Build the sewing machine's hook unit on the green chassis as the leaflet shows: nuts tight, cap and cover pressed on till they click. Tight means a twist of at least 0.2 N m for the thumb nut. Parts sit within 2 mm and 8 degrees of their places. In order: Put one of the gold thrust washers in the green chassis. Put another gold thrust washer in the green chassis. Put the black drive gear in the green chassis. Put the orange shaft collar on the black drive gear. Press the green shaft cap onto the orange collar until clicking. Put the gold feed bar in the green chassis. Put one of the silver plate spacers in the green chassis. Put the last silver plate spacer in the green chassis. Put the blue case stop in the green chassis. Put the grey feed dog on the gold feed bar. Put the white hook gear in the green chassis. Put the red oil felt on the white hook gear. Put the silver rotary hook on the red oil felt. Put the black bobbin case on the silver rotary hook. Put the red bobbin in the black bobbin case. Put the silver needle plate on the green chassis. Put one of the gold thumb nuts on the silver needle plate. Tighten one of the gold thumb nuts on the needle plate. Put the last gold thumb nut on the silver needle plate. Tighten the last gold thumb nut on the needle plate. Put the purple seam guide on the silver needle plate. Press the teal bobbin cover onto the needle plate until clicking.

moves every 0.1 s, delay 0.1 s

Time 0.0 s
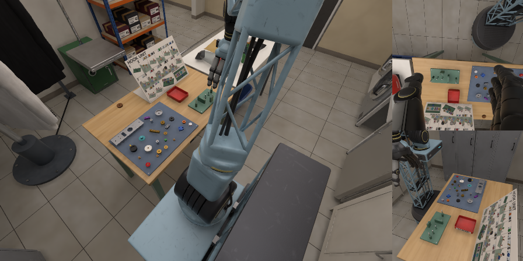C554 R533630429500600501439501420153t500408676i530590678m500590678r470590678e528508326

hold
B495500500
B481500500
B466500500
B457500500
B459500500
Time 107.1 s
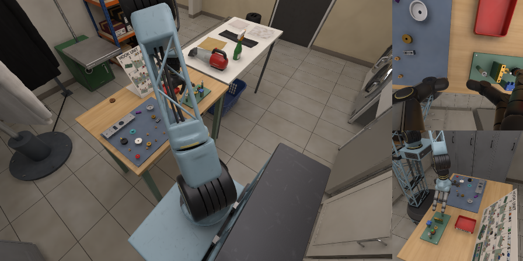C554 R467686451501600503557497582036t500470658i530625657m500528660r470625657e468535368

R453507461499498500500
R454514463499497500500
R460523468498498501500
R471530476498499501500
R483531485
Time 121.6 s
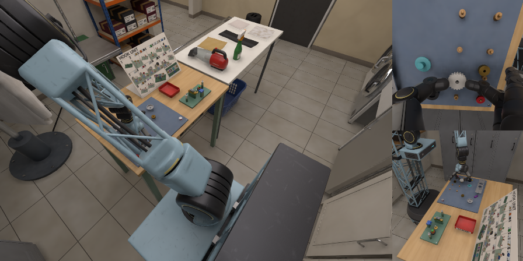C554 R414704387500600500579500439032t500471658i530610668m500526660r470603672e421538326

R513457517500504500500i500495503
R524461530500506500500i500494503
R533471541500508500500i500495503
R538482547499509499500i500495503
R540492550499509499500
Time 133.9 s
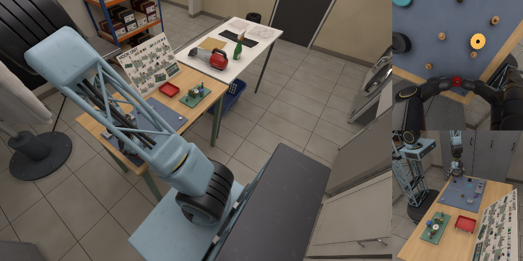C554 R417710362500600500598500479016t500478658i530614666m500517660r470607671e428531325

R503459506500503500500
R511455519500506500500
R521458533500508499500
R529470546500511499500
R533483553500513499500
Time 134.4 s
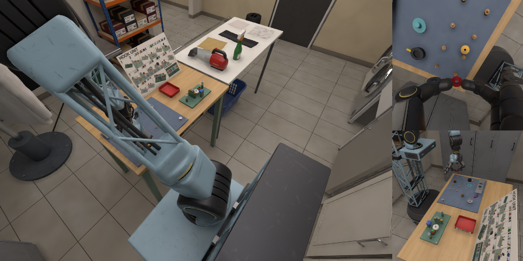C554 R422689370499600501596501471016t500478658i530607671m500517660r470610669e438520313

R535493557500514499500
R535497557500514499500
R535499556500515500500
R535500557501516500500
R536501557501517500500
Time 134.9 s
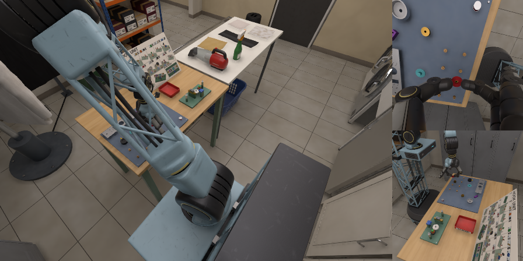C554 R440684399500600500585500448016t500478658i530607671m500517660r470610669e440524327

R535501556501517500500
R536500556501517500500
R536500556501517500500
R535500556500517499500
R535500556500517499500
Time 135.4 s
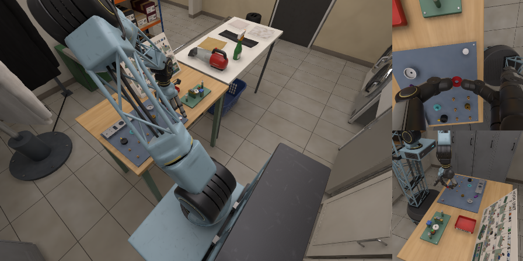C554 R460684429500600500565500424016t500478658i530607671m500517660r470610669e440535348

R535500556501517500500
R536500556502516500500
R536500556501515500500
R535501556501514500500
R536501556501513500500
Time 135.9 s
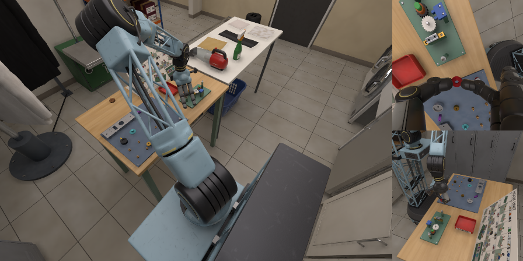C554 R479684459501600500538499408016t500478658i530607671m500517660r470610669e443551370

R535502555501511501500
R532509552501509501500
R528519545502508500500
R517531527
R505536509
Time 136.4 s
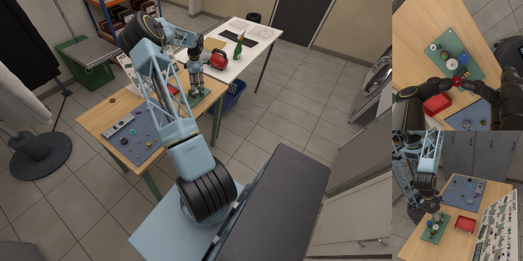C554 R496688487501600499519499402016t500478658i530607671m500517660r470610669e456570391

R499531500
R498521498501500500500
R500511498
R500504499
R500501500
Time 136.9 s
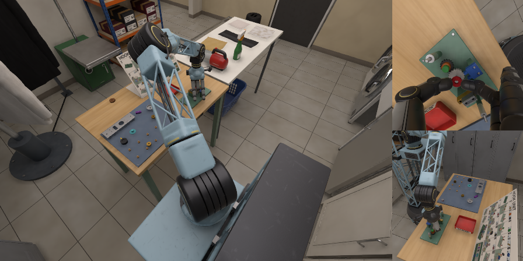C554 R498701489501600500518500402016t500478658i530607671m500516660r470610669e457578395

hold
hold
hold
R500501500503500500500
R500503499505500500500i500507495m500498499
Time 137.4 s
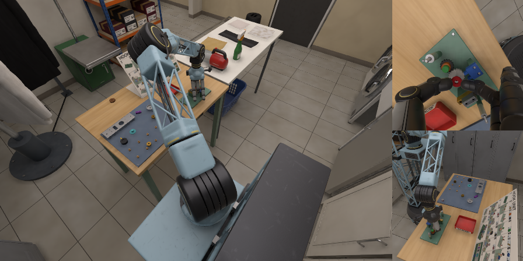C554 R498702490501600501518500402016t500478658i530607671m500516660r470610669e457578395

R500503499i500508494r500505496
R500503499i500508494r500506496
R500504500i500507495
R500503500
R500503500
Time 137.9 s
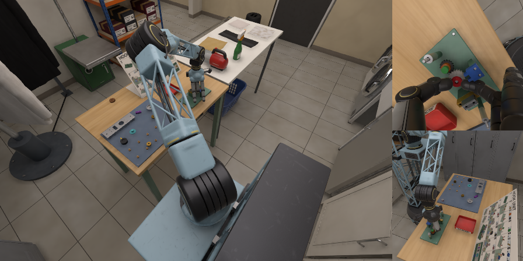C554 R498703489501600505518504402016t500478658i530612667m500517660r470613667e456577394

R500504500
R500506500
R500507500
R500506499
R500504499
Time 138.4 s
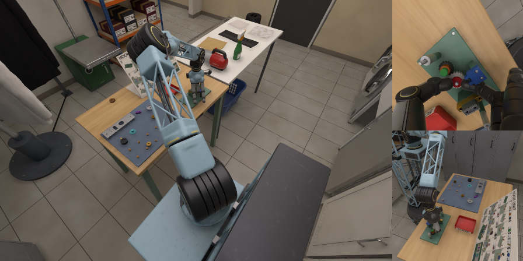C554 R498706490501600504518504402015t500478658i530616665m500517660r470614666e457578395

hold
hold
hold
R500500500m500498500
Rt500501499m500499500r500501499
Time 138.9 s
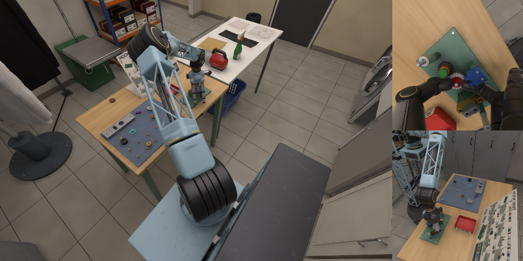C554 R498707489501600504518504402015t500478658i530616665m500517660r470614666e457579395

Rt500499500m500501500r500501500
hold
Rt500498500r500501499
Rm500502500r500500501
Rt500497500m500504500r500498502
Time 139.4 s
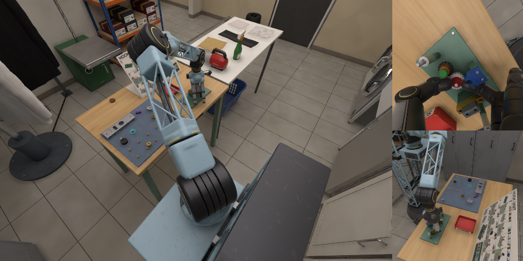C554 R498707490501600504518504402017t500477658i530616665m500517660r470614666e457579396

Rt500498500m500504500r500499500
hold
Rm500502500
Rr500502499
hold
hold
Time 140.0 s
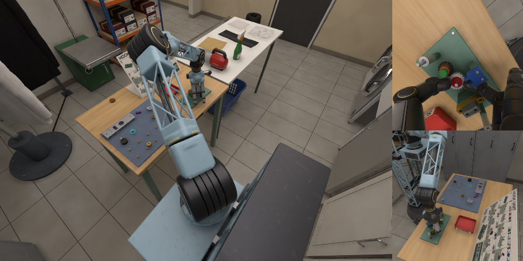C554 R498707490501600505518504402024t500475658i530616665m500522660r470614666e457579396

R500489500
R500478500
R500465500m500499500
R497458498500499500500t500498500m500501499r500501500
R481461491500496500500t500495500i500504496m500506500r500505496
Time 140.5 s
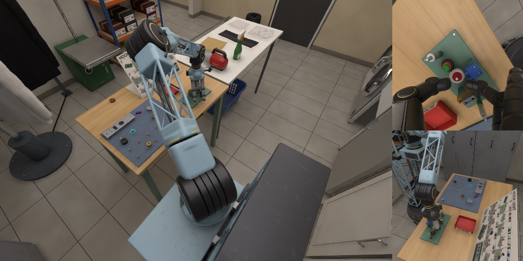C554 R498699490501600505518505402024t500475658i530616665m500522660r470614666e457574393

R463472482499492500500t500492500i500506495m500509500r500507494
R449485476499488499500t500490501i500505496m500510501r500505495e472480473
R444494474499485499500i500505496m500507500r500508493e470485473
R442499473499483500500t500496500i500505495r500509492e473487474
R442501472498482500500i500504496r500507494
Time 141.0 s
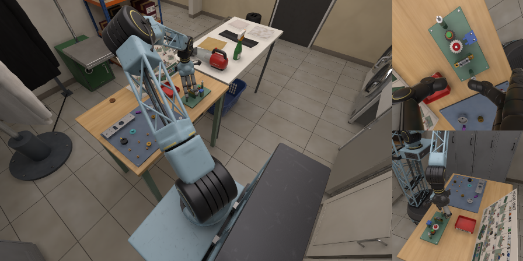C554 R478686480500600505534504406044t500465658i530620661m500532660r470617664e446561380

R443500472498481500500i500504496r500505496
R442500472498481500500i500503497r500504496
R442501473499481500500r500502498
R443504473499481500500
R444511473499482500500i500503497
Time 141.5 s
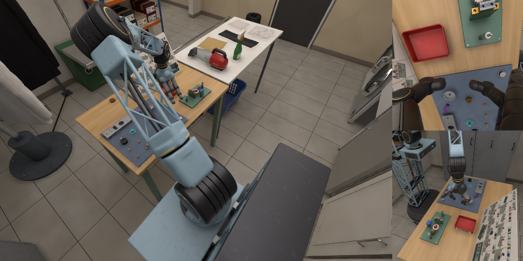C554 R447686466499600503564503424047t500464658i530619662m500534660r470624657e435555367

R448517475499484500500i500503497
R458526480499487500500i500506494
R470531486499490500500i500507494
R484531493499494500500
R493524497500497500500i500505496
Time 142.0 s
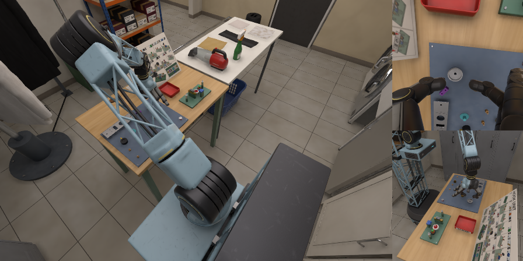C554 R422697454500600501583501444047t500464658i530619662m500534660r470625657e425558361

R499513499i500503497
R500504500
Ri500501499
R500500500
hold
hold
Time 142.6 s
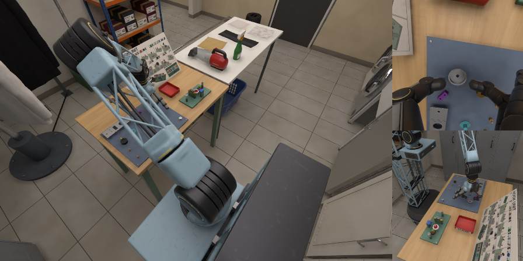C554 R421704453500600501584501446047t500464658i530625657m500534660r470625657e424562362

R500505499
R500510499
R500511499
R501510500
R501508500
R500506501
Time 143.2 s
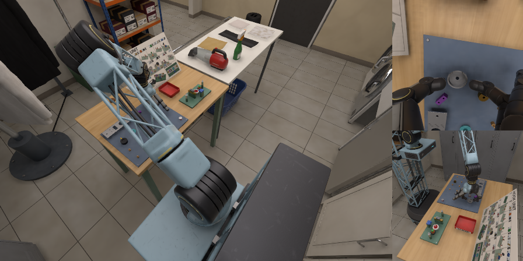C554 R421708453500600501584501446047t500464658i530625657m500534660r470625657e423564364

hold
hold
Rm500498500
Rt500504500m500495500
hold
Rm500495500
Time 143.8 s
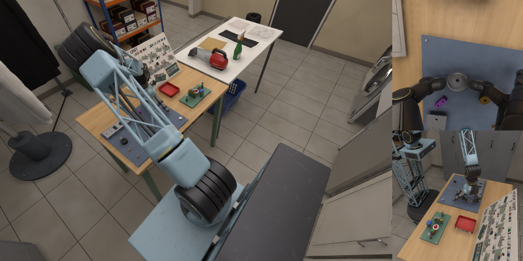C554 R420709453500600501584501446044t500465658i530625657m500532660r470625657e423565364

Rt500505500m500500501
Rt500501500m500499500
Rt500503499i500497502m500496499r500497502
Rt500503498i500493506m500493497r500493506
Ri500493506r500493506
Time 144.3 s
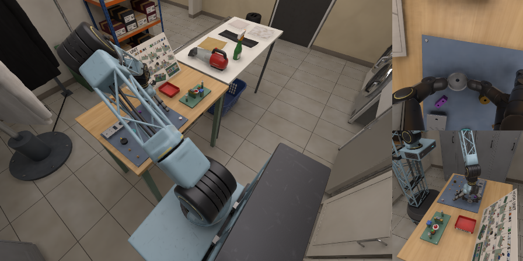C554 R420709453500600501584501446039t500468658i530624658m500530660r470624658e423565364

Rt500504499i500492506r500492506
Rt500504498i500492506r500492506
Ri500492506r500492506
Ri500492505r500492505
R500499500i500492505r500492505
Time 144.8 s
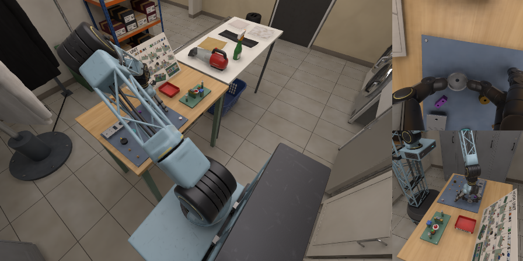C554 R420709453500600501584501446038t500468658i530612667m500529660r470612667e423565364

R500491500i500492505r500492505
R501481500i500492505r500492505
R503468501500501500500
R507459503499504500500
R521456510499508500500
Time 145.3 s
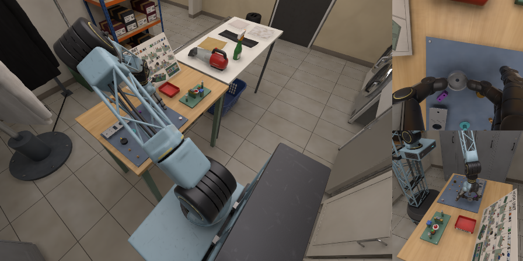C554 R421702453500600501584501446038t500468658i530600674m500529660r470600675e424561362

R538460518500512500500
R551472525500516500500
R556484528499518500500
R559494529499519500500
R560498529500520500500
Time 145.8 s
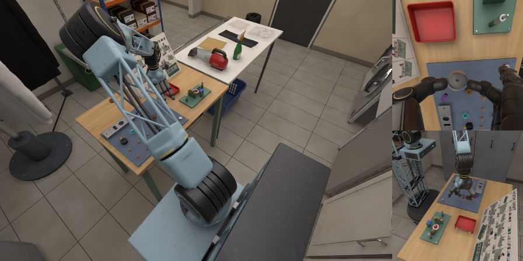C554 R441684463500600501569501427038t500468658i530599675m500529660r470599675e433554365

R561499529500521500500
R560500529500520500500
R560500530500519499500
R560501529500518500500e523520528
R559503528501516500500e526521529
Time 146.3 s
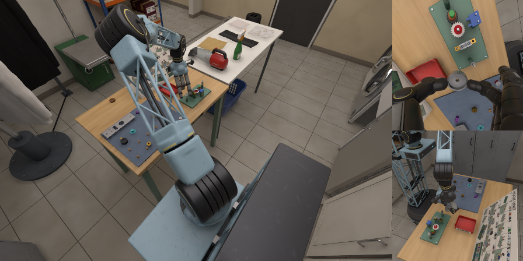C554 R474684479500600500537500407038t500468658i530599675m500529660r470599675e446561380

R555508526501513500500
R539520518500508500500
R519531509501504500500
R505530502
R500521500501500499500
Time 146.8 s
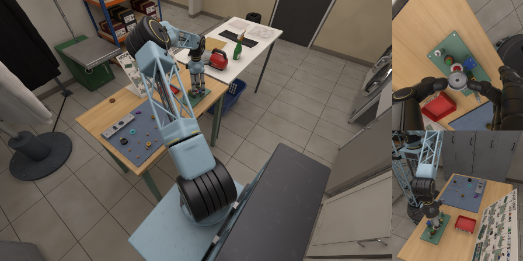C554 R497692490499600499518500402038t500468658i530599675m500529660r470599675e458574393

R499511499
R499505500
hold
hold
hold
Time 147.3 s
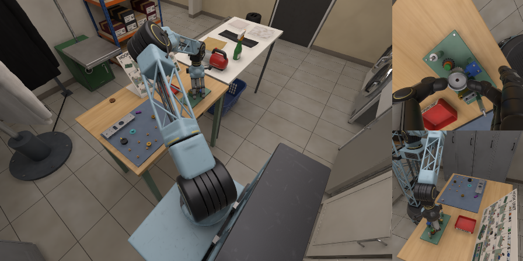C554 R498698490500600500517500402038t500468658i530599675m500529660r470599675e458577395

R499501499499500501500
R499502499
R500503500499500500500
R500502500
R500502500
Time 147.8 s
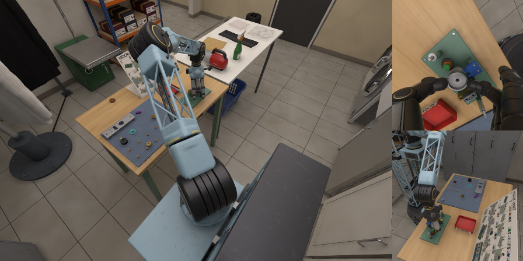C554 R497700490500600499518499402038t500468658i530599675m500529660r470599675e458578395

R500502500
R500503500
R500503500
R500503499
R500503499
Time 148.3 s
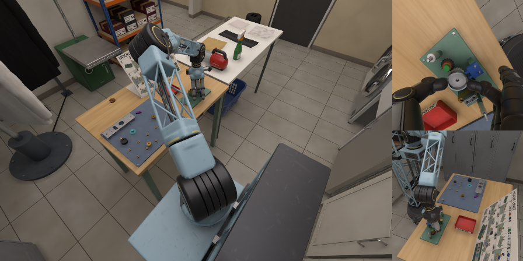C554 R497701490500600499518499402038t500468658i530599675m500529660r470599675e458579396

R500503500
R500502500
hold
hold
hold
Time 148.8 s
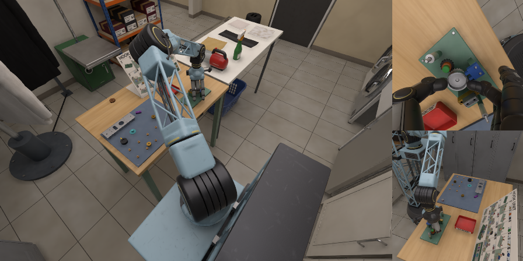C554 R497702490500600499518499402038t500468658i530599675m500529660r470599675e458579396

Rt500503499m500496499
Rt500501500m500499500
Rt500499500m500501500
hold
Rt500498500m500502500
Rt500497500i500505497m500503500r500505497
R500500500i500514491r500514491
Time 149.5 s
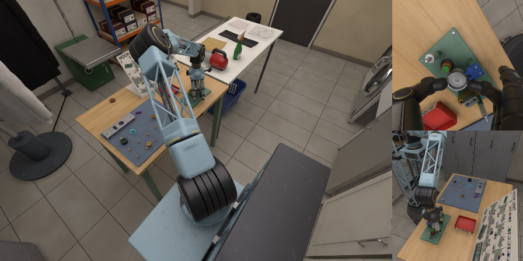C554 R497702490500600499518499402040t500467658i530599675m500530660r470599675e458579396

Ri500519487m500502500r500515491
Ri500515489r500515489
Ri500512491r500512490
Ri500508494r500508493
Ri500505496
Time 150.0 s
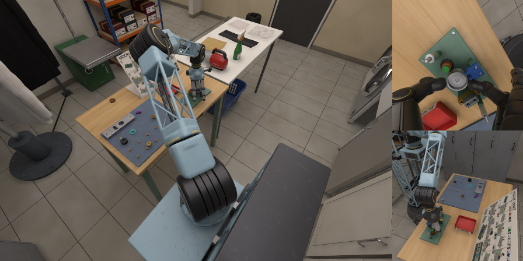C554 R497702490500600499518499402045t500465658i530619661m500533660r470616665e458579396

Ri500502498r500507494
hold
Ri500503497r500505496
R500497500r500504496
R500487500r500502498
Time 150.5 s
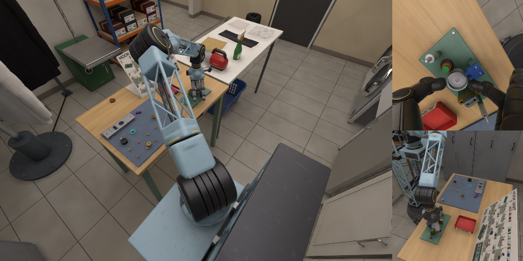C554 R497702490500600499518499402045t500465658i530621660m500533660r470622659e458579396

R499475499500499500500t500501500i500503497m500499500r500501499
R496464495500495500500t500499500m500498499
R488463488500486500500m500499500
R473474474500471500500t500501500
R463488463499459500500t500501500i500503497m500498499r500499501
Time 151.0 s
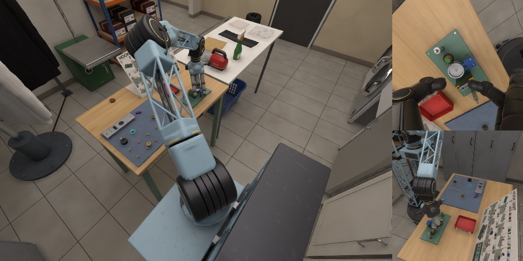C554 R495689487500600499527499404044t500464658i530621660m500532660r470625657e457570391

R461496461499453500500t500502499i500499501m500494498r500493506
R464499465500452500500t500501500m500500501r500498502
R467499467500453500500t500501500i500505496m500502501r500502498
R468499469499453500500
R471499471499453500500
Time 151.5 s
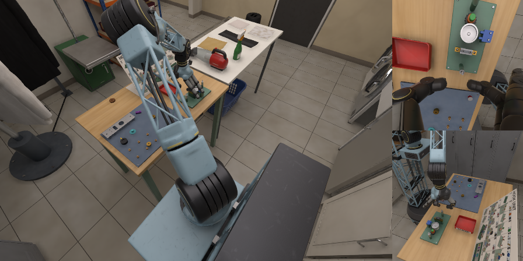C554 R476686469500600500590500456041t500466658i530620661m500530660r470623659e453551377

R473500472499453501500r500503497
R473500472499453501500i500503497r500504496
R473499473499453500500
R474499475500453500500
R475499475500453501500i500504497
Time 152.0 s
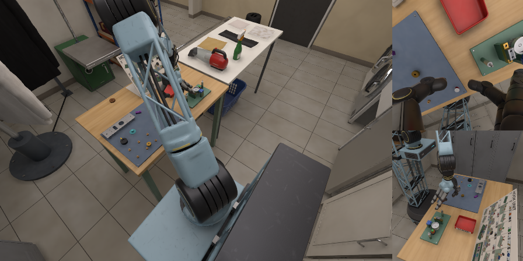C554 R461686454501600500591499542042t500466658i530622659m500531660r470622660e456540368

R476500475499453501500
R476500475499453501500i500502498
R475500476499453500500
R477499476499453500500
R476499476499453501500
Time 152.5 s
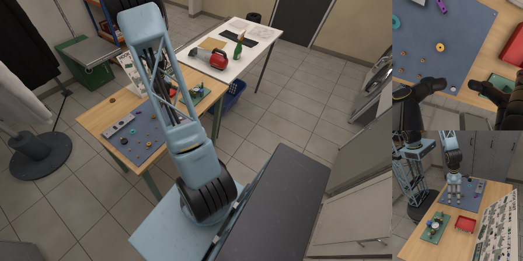C554 R448686441501600501524499597042t500466658i530625656m500531660r470622660e462532363

R476500476499453501500
R476500476500453501500
R476500475499453500500
R476499476499453500500
R475500476499453500500
